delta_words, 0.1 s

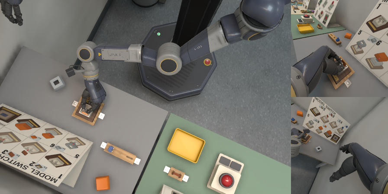R -374 837 447, 0 100 0, -53 0 -85, 96, tips 15 -12 123, 21 106 124, 4 106 125, -13 107 122, -28 104 102. L -237 1120 158, -49 71 -50, -72 0 70, 1, tips 15 -36 124, 16 -59 126, 7 -44 67, -10 -41 60, -22 -40 54. Base. Camera 1171, 0 98 18, 100 0 0

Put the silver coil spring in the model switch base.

R right 0 tipaway 0 L down 6 away 1 close 1t500493498i501507498m500500500r500500500l500500500 B500500500
